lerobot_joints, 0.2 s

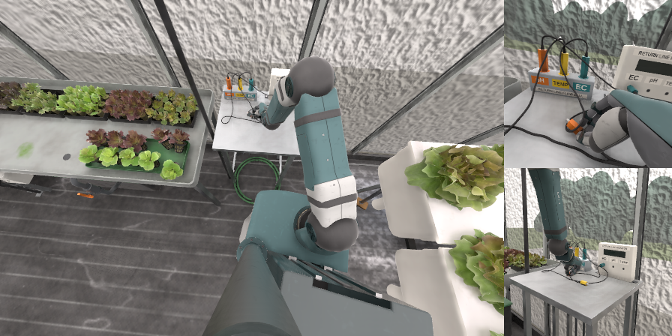R joints -29 53 108 -32 44, 580 332 19, 9 54 -84, 99 -8 6, 5, tips 15 35 124, 23 59 125, 6 52 125. Torso joints 697. Camera -6 188 773, 35 9 -93, 25 -97 0
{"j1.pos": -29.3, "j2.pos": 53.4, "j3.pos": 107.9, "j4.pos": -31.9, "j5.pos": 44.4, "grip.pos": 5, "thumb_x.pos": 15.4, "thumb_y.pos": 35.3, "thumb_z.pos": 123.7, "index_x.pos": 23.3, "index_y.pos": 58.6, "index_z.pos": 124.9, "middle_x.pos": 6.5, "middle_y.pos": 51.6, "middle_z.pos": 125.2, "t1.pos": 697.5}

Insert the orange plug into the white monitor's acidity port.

{"j1.pos": -28.6, "j2.pos": 52.7, "j3.pos": 108.7, "j4.pos": -31.0, "j5.pos": 41.9, "grip.pos": 0, "thumb_x.pos": 15.3, "thumb_y.pos": 38.5, "thumb_z.pos": 123.0, "index_x.pos": 23.3, "index_y.pos": 56.5, "index_z.pos": 124.5, "middle_x.pos": 5.5, "middle_y.pos": 47.6, "middle_z.pos": 123.2, "t1.pos": 697.5}
